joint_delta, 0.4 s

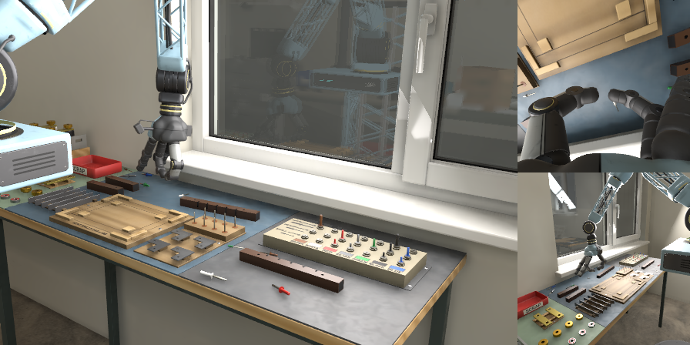R joints 17 46 29 114 -33 38 -31, 613 61 74, -14 -1 -99, 40 91 -6, 14, tips 0 -20 158, 30 122 160, 0 17 160, -30 125 157. Torso joints 513. Camera -449 -945 509, 80 53 -27, 55 -83 2

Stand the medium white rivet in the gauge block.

R528553532452435487336501t500500500i500503497m500500500r500500500
